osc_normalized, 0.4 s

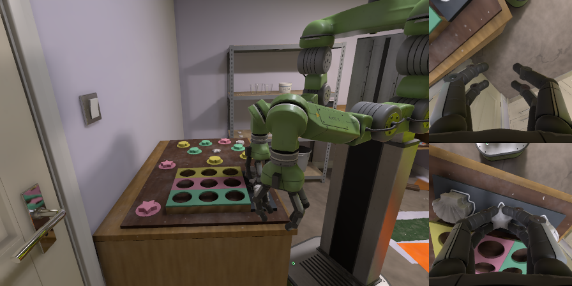R 459 -62 55, 1 0 -100, 10 100 0, 4, tips 18 -10 146, 18 10 145, -18 21 147, -18 -22 147. L 581 197 105, 0 0 -100, -51 86 0, 41, tips 19 29 146, 18 -29 147, -18 -30 147, -18 29 147. Base. Camera 903 541 456, -39 -86 -33, -91 42 -3

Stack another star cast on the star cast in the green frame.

[0.000, 0.000, 0.000, 0.000, 0.000, 0.000, 0.62, 0.005, -0.084, 0.001, 0.000, 0.088, 0.002, 0.000, 0.065, -0.004, 0.000, -0.072, -0.004, 0.000, 0.000, 0.000, 0.000, 0.000, 0.000, 0.35, 0.000, 0.000, 0.000, 0.000, 0.000, 0.000, 0.000, 0.000, 0.000, 0.000, 0.000, 0.000, 0.000, 0.000, 0.000]
